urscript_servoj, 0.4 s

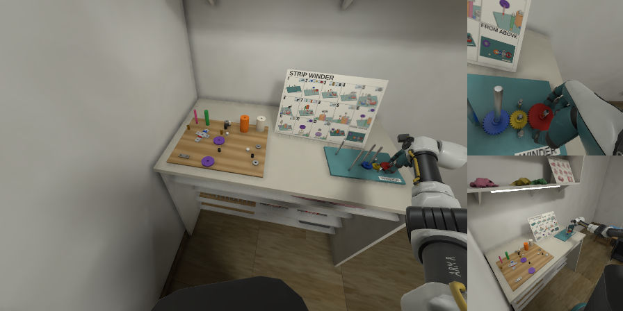R joints 41 51 41 41 -53 14, 490 -725 29, 15 14 -98, 68 -73 0, 33, tips 15 14 124, 15 78 125, 6 45 63, -10 42 56, -22 42 51. Torso joints 317. Base. Head -8 43. Camera 101 -18 598, 68 -10 -72, -14 -99 0
servoj([0.7204, 0.8854, 0.7121, 0.7079, -0.9175, 0.2499])
rq_move(168)
set_thumb([0.015, 0.014, 0.124])
set_index([0.015, 0.078, 0.125])
set_middle([0.006, 0.045, 0.063])
set_ring([-0.010, 0.042, 0.056])
set_little([-0.022, 0.042, 0.051])
set_torso([0.317])
set_base([0.000, 0.000, 0.0000])
set_head([-0.1405, 0.7519])

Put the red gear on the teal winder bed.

servoj([0.7230, 0.8839, 0.7079, 0.7070, -0.9156, 0.2476])
rq_move(152)
set_thumb([0.015, 0.009, 0.124])
set_index([0.015, 0.082, 0.125])
set_ring([-0.010, 0.041, 0.056])
set_little([-0.021, 0.042, 0.050])
